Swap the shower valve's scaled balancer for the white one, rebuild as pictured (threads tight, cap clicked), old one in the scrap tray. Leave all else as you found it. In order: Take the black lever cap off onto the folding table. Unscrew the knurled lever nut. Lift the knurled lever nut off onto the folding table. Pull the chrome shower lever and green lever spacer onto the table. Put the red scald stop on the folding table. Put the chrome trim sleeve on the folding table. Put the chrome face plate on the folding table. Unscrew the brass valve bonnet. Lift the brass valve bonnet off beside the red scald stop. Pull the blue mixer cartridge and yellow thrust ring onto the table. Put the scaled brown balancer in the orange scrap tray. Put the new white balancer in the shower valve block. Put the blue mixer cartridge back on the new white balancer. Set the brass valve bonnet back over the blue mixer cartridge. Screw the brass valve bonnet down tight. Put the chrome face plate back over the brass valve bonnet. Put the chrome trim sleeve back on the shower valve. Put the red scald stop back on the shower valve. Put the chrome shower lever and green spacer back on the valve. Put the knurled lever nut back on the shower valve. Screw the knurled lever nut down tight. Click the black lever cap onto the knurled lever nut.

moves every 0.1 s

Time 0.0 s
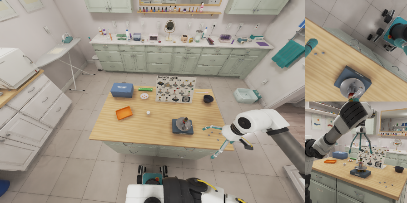C553 R596667295500600500400500502175t500404700i583548700m417548700e626610212 E501553

R498499499
B500501504
B499503514
B497507527
B496511541
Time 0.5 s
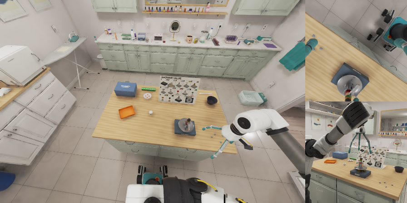C553 R595667295500600500400500502175t500404700i583548700m417548700e625609211 E501553

B495514553
B494516563
B493517571
R499498499 B493518576
B493519579
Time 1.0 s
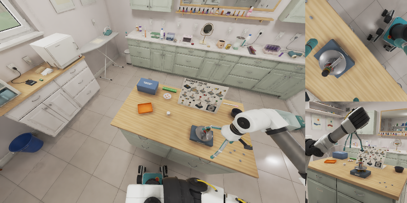C553 R596667295500600499400500502175t500404700i583548700m417548700e626609209 E501553

B492519579
B492519576
B493517570
B495515562
B495512552
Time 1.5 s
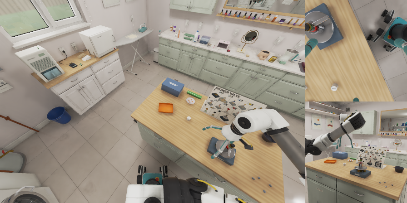C553 R597667294500600499400500502175t500404700i583548700m417548700e627609210 E501553

B496510540
B498507526
B500503512
hold
hold
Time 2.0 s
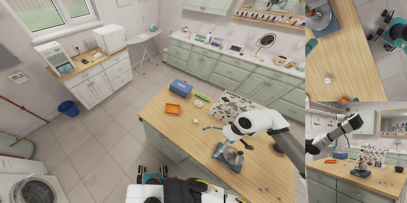C553 R597667294500600499400500502175t500404700i583548700m417548700e627610212 E501553

hold
hold
hold
E494501
E474502
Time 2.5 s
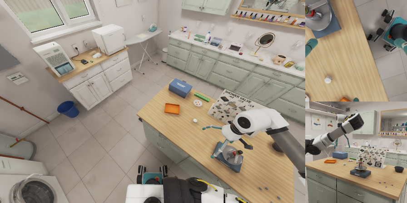C553 R596667296500600500400500501175t500404700i583548700m417548700e626610214 E500553

E442505
E407509
E377512
E359513
E354513
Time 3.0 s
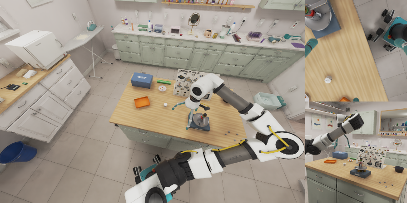C556 R557666332500600500410500457175t500404700i583548700m417548700e621609272 E474555

E364512
E388511
E423507
hold
hold
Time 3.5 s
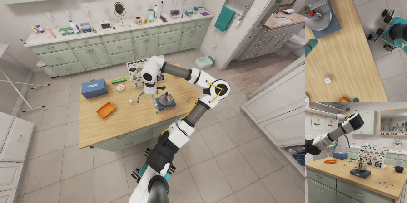C559 R495665349500600500447500416175t500404700i583548700m417548700e581608332 E442558

hold
hold
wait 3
R506500506t500505500i495497500m505497500
R513502514t500511500i491495500m509495500
R522505525t500512500i490494500m510494500
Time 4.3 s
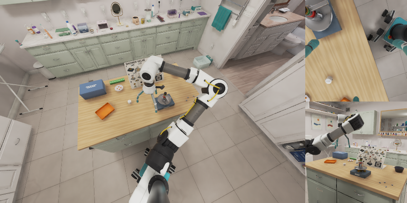C559 R495666351500600500447500415167t500409700i578545700m422545700e581609333 E441558

R529507533t500511500i491495500m510495500
R533509538t500511500i490495500m510495500e519510487
R535510540t500511500i490495500m510495500e517505484
R536510541t500511500i491495500m509494500
R536511541t500511500i491494500m509494500
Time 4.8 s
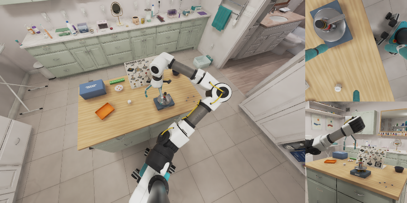C559 R508670366500600499448499415131t500428700i563537700m438536700e587614329 E441558

R536512542t500511500i491494500m509494500
R536514541t500511500i491494500m510494500
R535515539t500511500i490494500m510494500
R533517537t500511500i490495500m510494500
R528518531t500512500i490495500m510494500
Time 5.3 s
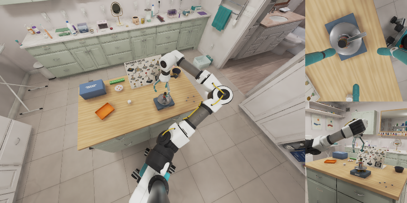C559 R523676383500600499447499415096t500446700i548527700m453527700e591618327 E441558

R522519526t500512500i490494500m510494500
R514518517t500512500i490494500m510494500
R509515509t500512500i490494500m511494500
R504509503501500500500t500511500i489494500m511494500
Rt500506500i495497500m505498500
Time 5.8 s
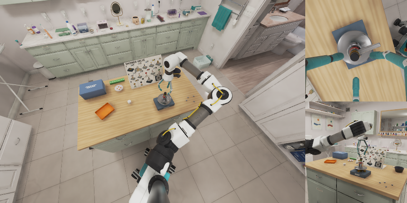C559 R529683391500600499448500415059t500465700i533519700m469518700e592621327 E441558

R500500499t500503500i495497500m504498500
Rt500504499i495497499m505497499
Rt500510498i488493497m512493497
Rt500500499i499500500m500499500
Rt500497501m497502501
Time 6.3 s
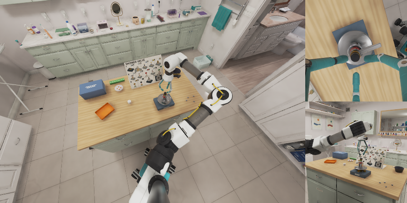C559 R529684391500600500447500415037t500474698i522512698m479512698e592621327 E441558

Rt500494501
R499498498
Ri501500500
hold
R500498498
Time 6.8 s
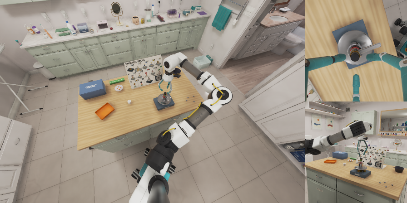C559 R529683391500600500447500415049t500469699i527516700m473516700e592621327 E441558

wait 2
R501513500t500505500i495497500m505497500
R501526501
R501534501e504513504
R500530500t500505500i495497500m505497500
R500519499m505497500
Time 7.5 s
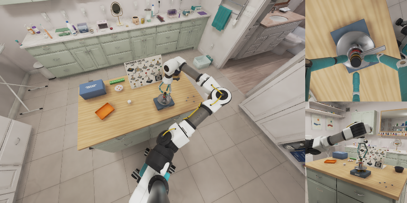C559 R530692392500600500447500415039t500473699i522513700m478513700e593624328 E441558

Rt500505500i496497500
R500502498t500504500i496497500m505497500
Rt500504500i496498500m505497500
Rt500504500i495498500
Rt500504500i495498500m505497500
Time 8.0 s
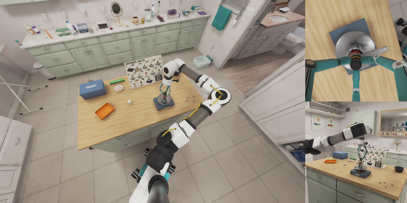C559 R530696392500600500447500415022t500481699i515509700m486508700e593624328 E441558

Rt500505500i495498500m501499500
Rt500504498i494496497m507496497
Rt500514495i481489492m520488491
Rt500522490i471483485m531482484
Rt500518494i476487490m525486489
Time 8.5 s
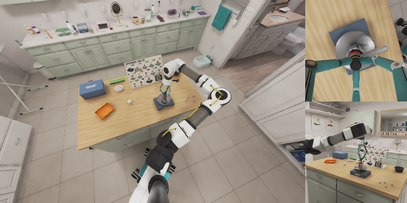C559 R530696391500600500447500415017t500485698i513507699m487508699e593624328 E441558

Rt500517494i477488490
Rm525485489
hold
R500497499i476489490
R500495499
R500494499
R500493498t500517494i474488489m526483488
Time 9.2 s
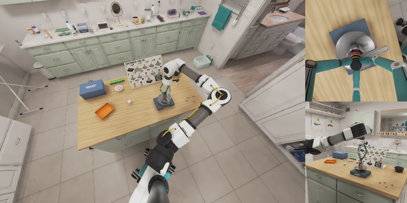C559 R529695391500600500448500415017t500485698i513507699m487508699e593624328 E441558

R500494498t500519493i473487487m528482486
R500496498
R500496499i473487488
hold
R500496499
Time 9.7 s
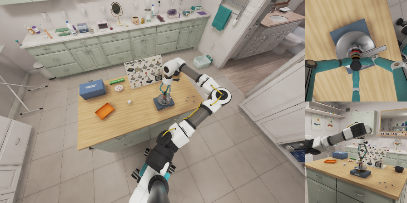C559 R530694391500600500447500415016t500485698i512507699m487507699e593624328 E441558

R499496499
R499494499
R499493498
R500493498
hold
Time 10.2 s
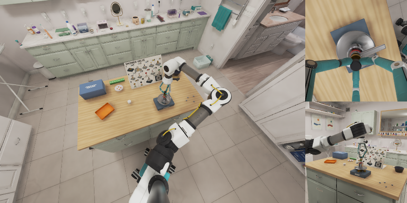C559 R529692392500600500448500415016t500485698i512507699m487507699e593623328 E441558

hold
Rt500518494i473488489m530484486
hold
hold
R500493499t500514496i478491491m523486490
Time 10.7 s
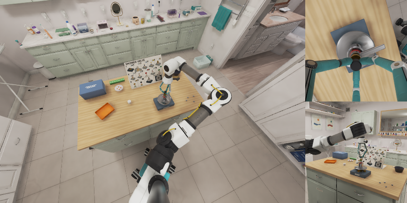C559 R530691392500600500447500415016t500485698i512507699m487508699e593623328 E441558

R502488498500501500500t500511497i481493493m519488492
R512484496500506500500t500508498i484495494m516490493
R526486493500511500500t500508498i486496495m515492494
R543495490500515500500t500507498i488496496m515493495e518497470
R555507487501517500500t500506498i489496496m514493495e523501462
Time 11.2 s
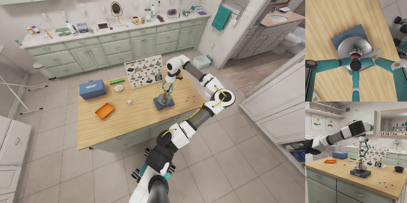C559 R537687390500600500439500420018t500484699i512508699m486507699e596621322 E441558

R560521486500518500500i490496496m514494495e525506460
R560531486500518500500i490496497e522508462
R555540487500518500500t500505499m513494495e519511468
R549547488500518500500i490496497e516513474
R542553490500518500500e513515481
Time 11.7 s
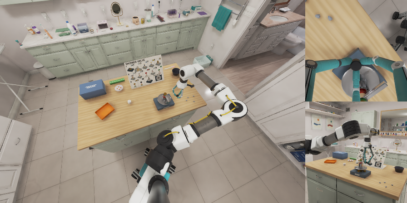C559 R560700385500600500421500439018t500484699i513508699m487508699e604624306 E441558

R536557492500518499500e510516489
R528559493500517499500e508517495
R520558495500517499500e506517501
R513553496500517500500
R508547497500518500500
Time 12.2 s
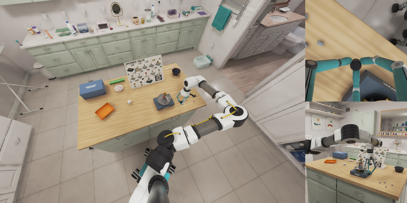C559 R572725383500600500408500460018t500484699i513508699m487508699e608630303 E441558

R504539498500518500500
R502531499500517499500
R500523499501512499500
R500515499
R499508499
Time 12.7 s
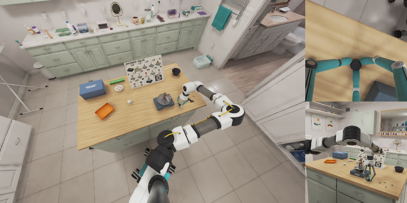C559 R573738382500600500402500480018t500484699i513508699m487508699e607632306 E441558

Re501508504
hold
R499499499
hold
hold
hold
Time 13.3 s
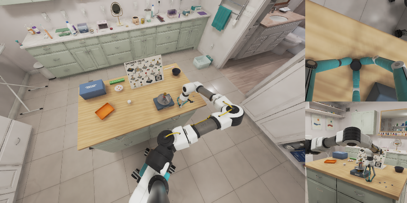C559 R573739382500600500402501480018t500484699i513508699m487508699e608633306 E441558

hold
R498499500
hold
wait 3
R499499499500501500500t500503499i495498498m506497498
Rt500499500i500499500m500500501
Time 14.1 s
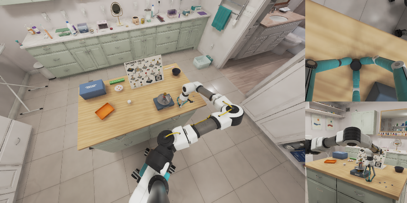C559 R573739383500600500402501481018t500483699i513508699m487508699e608633306 E441558

R499498499i501501500m499500500
R499497499500501500500t500498500i501501500m498501500
R499489499500500500500t500498500i501502500
R499479499t500497500i502502500m498501500
R498462499500505500500t500492500i508505500m492505500
